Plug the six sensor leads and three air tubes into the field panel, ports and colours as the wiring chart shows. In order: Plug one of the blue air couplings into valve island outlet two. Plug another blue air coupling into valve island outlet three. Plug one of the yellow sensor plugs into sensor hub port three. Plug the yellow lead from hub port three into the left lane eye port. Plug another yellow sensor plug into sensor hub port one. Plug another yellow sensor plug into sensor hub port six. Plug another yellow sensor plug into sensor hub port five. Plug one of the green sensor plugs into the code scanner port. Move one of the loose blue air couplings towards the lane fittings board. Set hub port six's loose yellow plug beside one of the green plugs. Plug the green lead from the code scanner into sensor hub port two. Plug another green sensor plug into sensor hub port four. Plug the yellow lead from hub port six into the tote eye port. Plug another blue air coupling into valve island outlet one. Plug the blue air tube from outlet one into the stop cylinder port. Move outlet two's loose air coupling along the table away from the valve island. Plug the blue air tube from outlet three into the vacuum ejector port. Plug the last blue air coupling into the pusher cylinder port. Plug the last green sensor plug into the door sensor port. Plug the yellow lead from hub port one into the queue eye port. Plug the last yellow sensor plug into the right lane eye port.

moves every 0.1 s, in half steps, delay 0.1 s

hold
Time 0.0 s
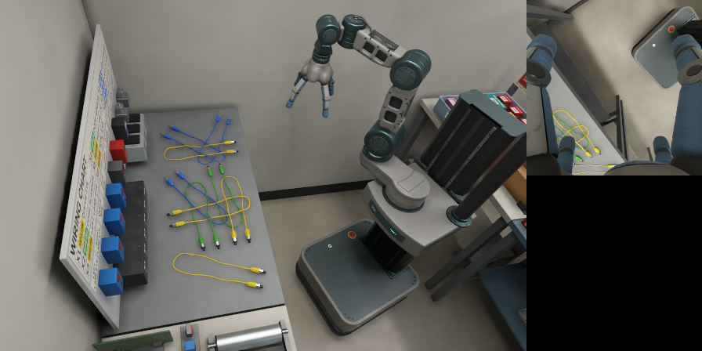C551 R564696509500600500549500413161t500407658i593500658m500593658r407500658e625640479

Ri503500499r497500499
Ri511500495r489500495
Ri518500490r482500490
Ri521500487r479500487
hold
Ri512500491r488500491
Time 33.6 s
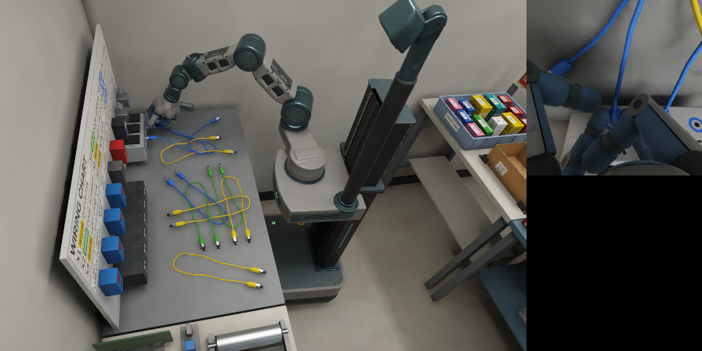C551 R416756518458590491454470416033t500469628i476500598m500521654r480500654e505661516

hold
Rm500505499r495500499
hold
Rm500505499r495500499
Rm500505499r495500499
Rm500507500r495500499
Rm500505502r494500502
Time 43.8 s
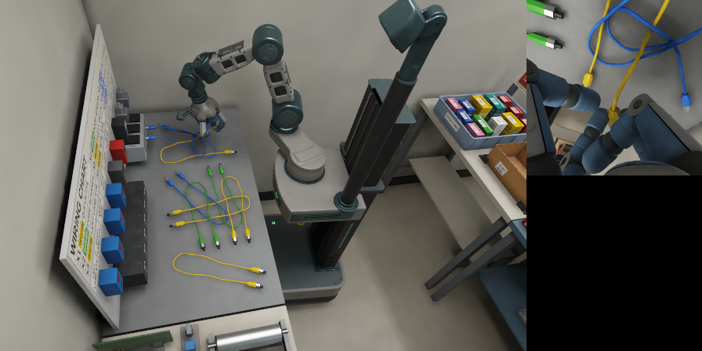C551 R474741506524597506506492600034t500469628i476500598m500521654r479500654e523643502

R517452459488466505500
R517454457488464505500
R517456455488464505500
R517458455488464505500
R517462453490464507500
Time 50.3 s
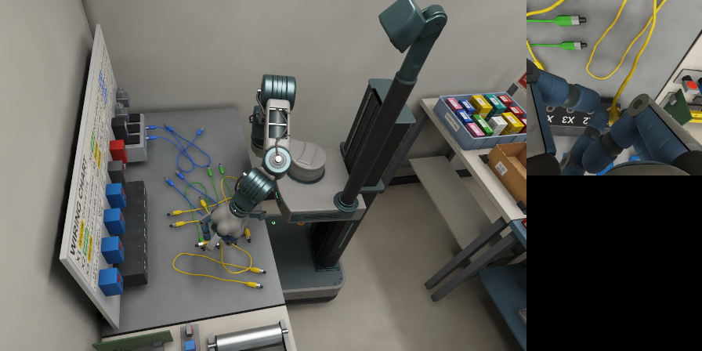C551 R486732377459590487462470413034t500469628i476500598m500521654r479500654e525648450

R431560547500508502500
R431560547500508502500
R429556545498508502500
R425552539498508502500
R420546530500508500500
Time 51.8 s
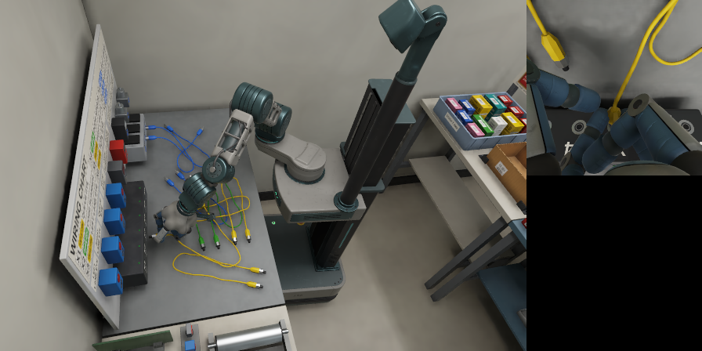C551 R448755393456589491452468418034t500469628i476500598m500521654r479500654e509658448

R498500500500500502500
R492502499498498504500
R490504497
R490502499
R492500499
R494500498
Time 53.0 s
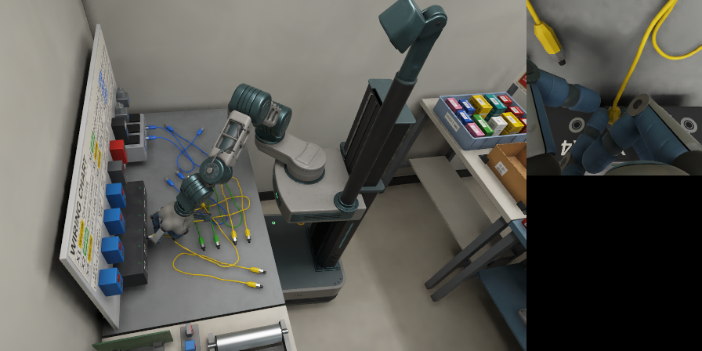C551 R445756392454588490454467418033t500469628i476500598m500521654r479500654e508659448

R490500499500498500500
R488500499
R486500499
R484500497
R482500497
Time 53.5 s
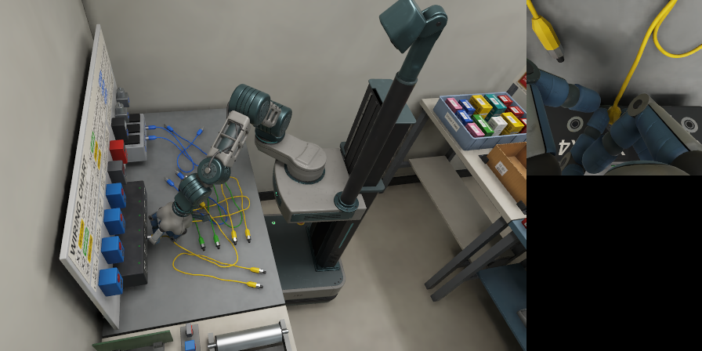C551 R444756392455589490455467417033t500469628i476500598m500521654r480500654e507659447

R480498497
R480500497
Rr509500496
R486500499
R492500501
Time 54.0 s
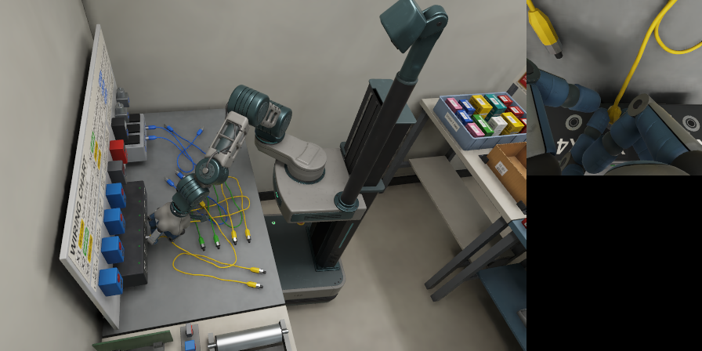C551 R442756392455589490455468417033t500469628i476500598m500521653r480500653e506660447

R498500502
R500500502
hold
hold
Rm500505499r495500499
hold
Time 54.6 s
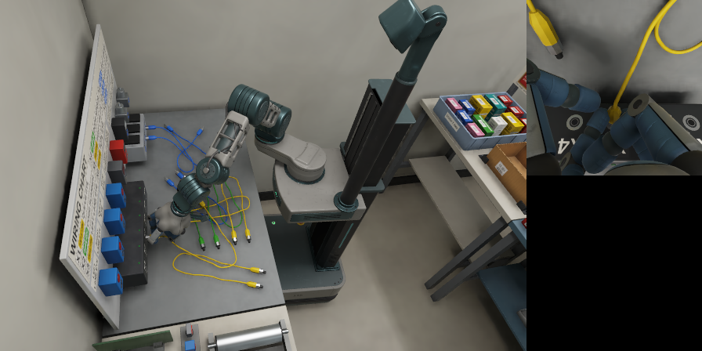C551 R443756392455589490454467417034t500469628i476500598m500522653r479500653e506659447

Rm500505499r495500499
Rm500505499r495500499
Rm500507502r492500502
Rm500503503r495500503
Rm500499502r500500502
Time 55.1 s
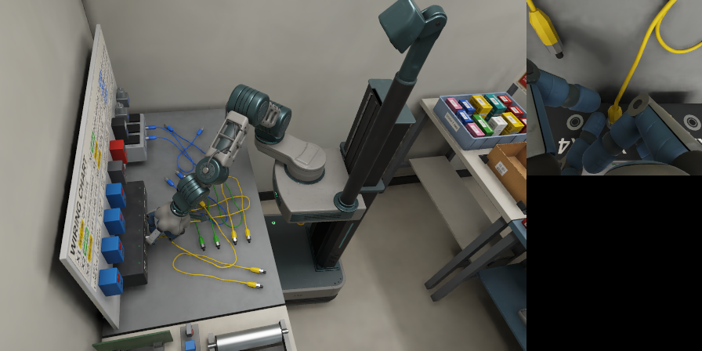C551 R442756392455588490454467417042t500469628i476500598m500530653r471500653e506659447

Rm500498502r501500502
Rm500500502r501500502
Rm500502502r499500502
hold
Rr499500501
R502498502500502500500
R514484505500510498500
R531470510498522494500
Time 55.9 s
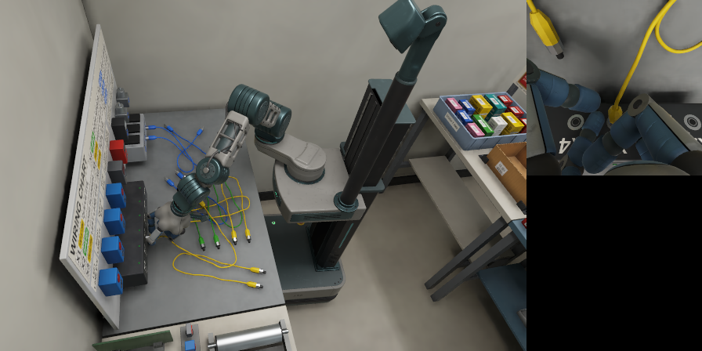C551 R443755392455589491453467418043t500469628i476500598m500531657r469500657e507659447

R548468523497536492500
R559474538499548490500
R562488550499558490500
R558504558499566490500
R555512564501570492500
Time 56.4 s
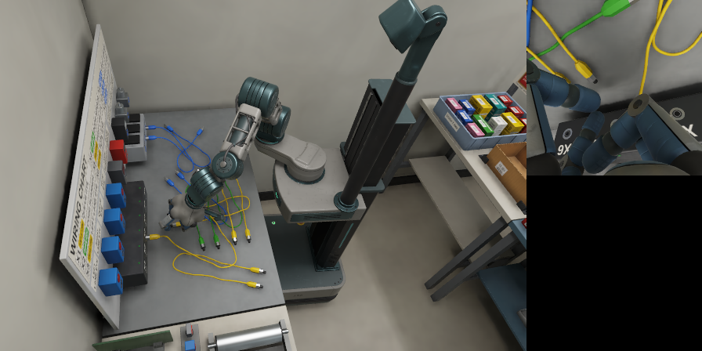C551 R458750404462592508418471451043t500469628i476500598m500531657r469500657e514654450

R555516566504572496500e514508499
R555518566504570500500
R553518564506566502500
R542516555506554502500
R531512546506542502500
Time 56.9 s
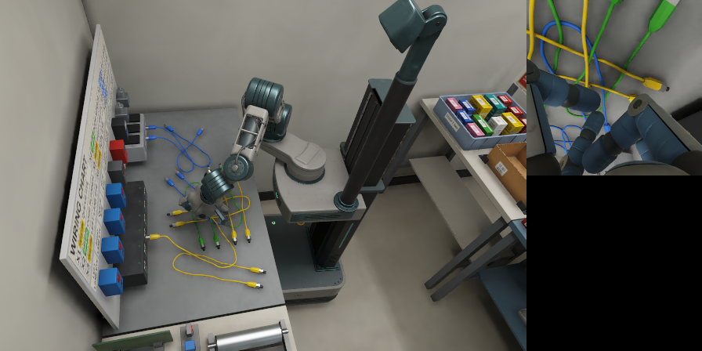C551 R471754420473592529404471501043t500469628i476500598m500531657r469500657e517655451

R520508529504530502500
R511504515504518502500
R504502506502508500500
hold
hold
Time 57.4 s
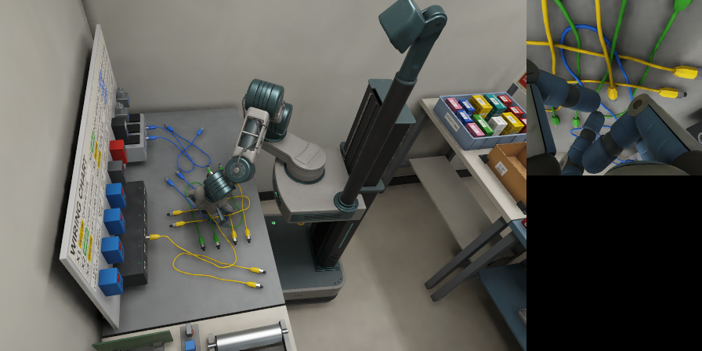C551 R476755425478591536407470520043t500469628i476500598m500531657r469500657e517656451

hold
R495510508496498496500
R489518521489494493500
R486520527487494491500
R486520525487494493500
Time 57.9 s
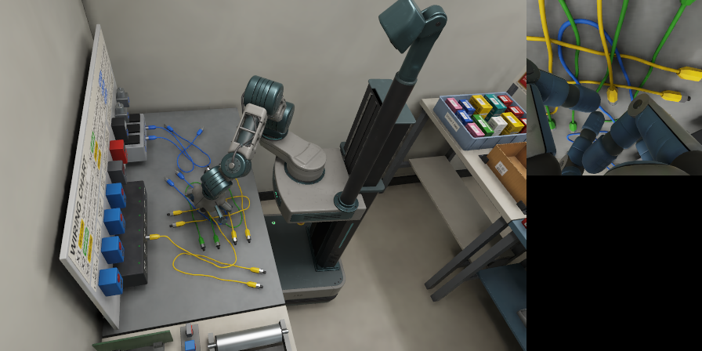C551 R474758428481593532405474518043t500469628i476500598m500531657r469500657e517655454

R487524521492496495500
R491526517
R495530508
R500532500
R507522489
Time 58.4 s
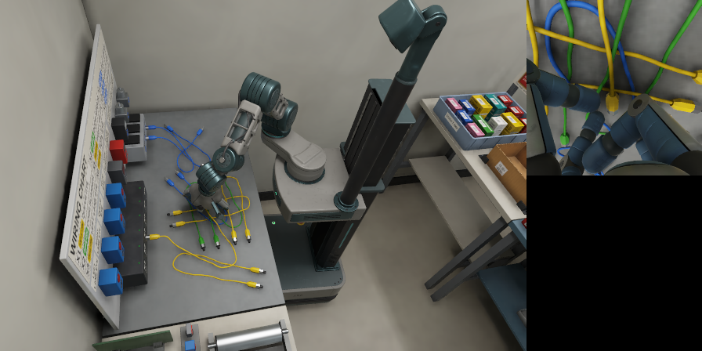C551 R472766432483595527404478517043t500469628i476500598m500531657r469500657e514657457

R515508483
R513500485
R507498491
R502498496
hold
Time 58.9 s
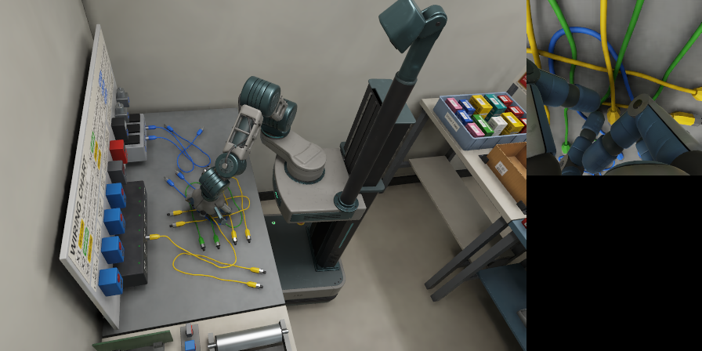C551 R474767429483595527404478517043t500469628i476500598m500531657r469500657e515658456

hold
R500500500
Rm500495501r505500501
Rm500492499r508500499
Rm500488495r512500495
Rm500488495r512500495
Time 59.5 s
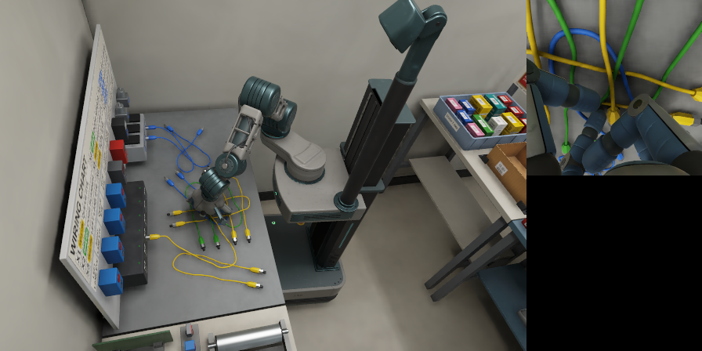C551 R474767429483595527404478517038t500469628i476500598m500525657r474500657e515658455

Rm500488494r512500495
Rm500488494r512500494
hold
hold
Rr511500495
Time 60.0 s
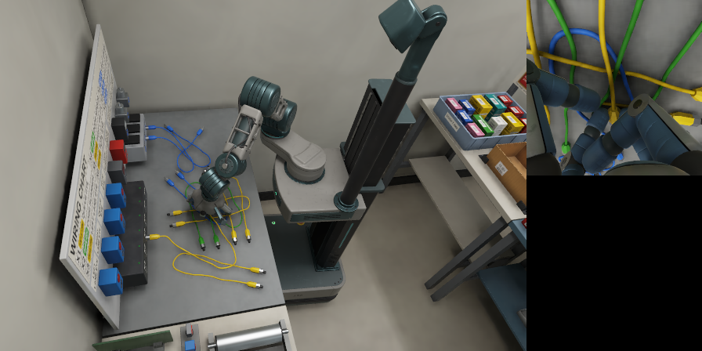C551 R474767429483595527404478517033t500469628i476500598m500521654r479500655e515658455

hold
hold
R502504500504500504500
R502508498509500507500
R502508498511500507500
R502506498511498507500
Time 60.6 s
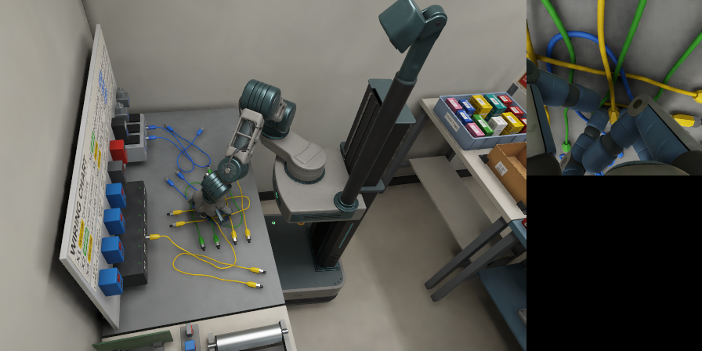C551 R474768429480593532405473516033t500469628i476500598m500521654r479500655e515659452

R500504498506498506500
R500504498504500504500
hold
hold
hold
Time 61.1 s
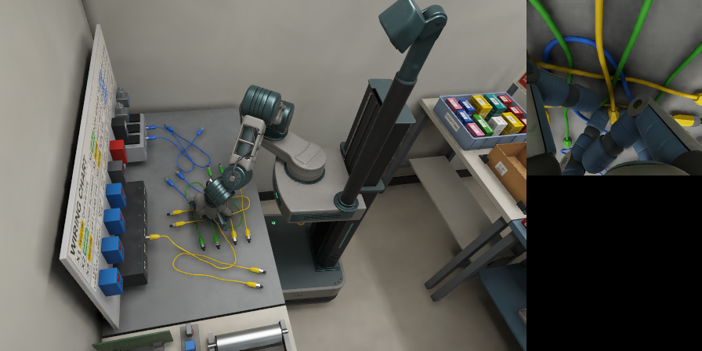C551 R474768429477591535406470515033t500469628i476500598m500520654r479500655e515660449

hold
hold
hold
R500484494500498500500
R499462484500494498500
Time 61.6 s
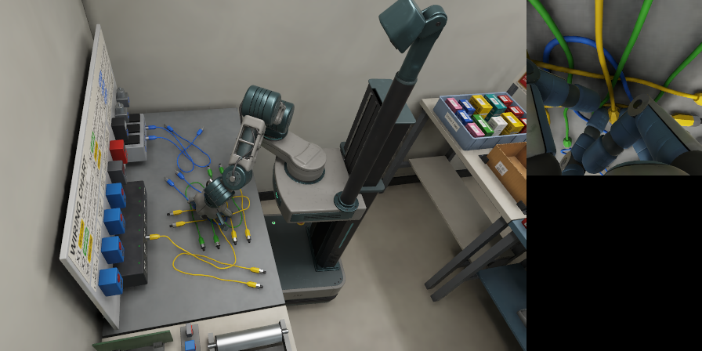C551 R474768429477591535406470515033t500469628i476500598m500520654r479500655e516660449

R497442464498488498500e511482509
R494434448498482498500e510484501
R491440432498476498500
R488450419498470498500
R486458411498468498500
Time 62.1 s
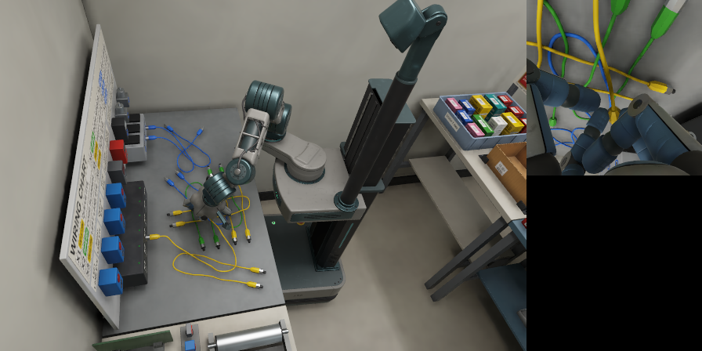C551 R472751413472592528404472497033t500469628i476500598m500520654r479500655e517655448

R486462411498466500500
R486464411498464500500
R486464411498464500500
R486464411498464502500
R486466411498464504500
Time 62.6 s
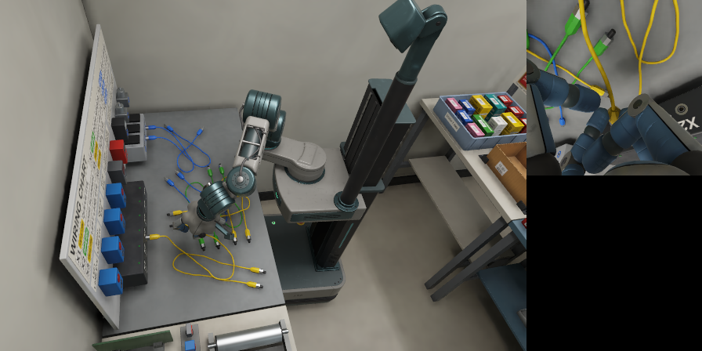C551 R469742391467593517409473469033t500469628i476500598m500520654r479500655e516655439

R484464411500464504500
R484464411500464504500
R484466411500466506500
R484466413499466508500
R482466413501464508500
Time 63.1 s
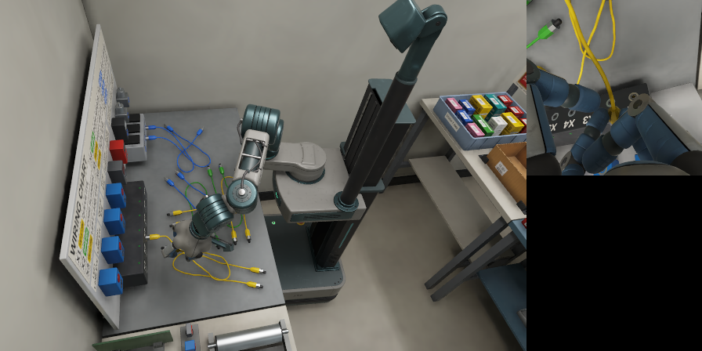C551 R464733366460591505425470441033t500469628i476500598m500520654r479500655e515657425

R478466415501466508500
R470470420501470508500
R459474433501474508500
R449484453500482506500e483524463
R446492472500488504500
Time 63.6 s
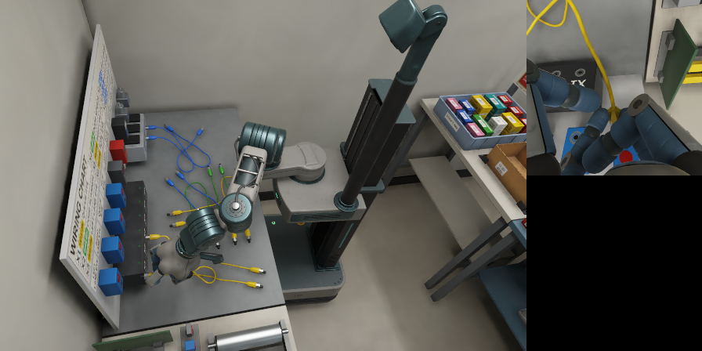C551 R454725344454589494447467422033t500469628i476500598m500520654r479500655e513661409

R459498487
R479498493498498502500
R492498499
hold
hold
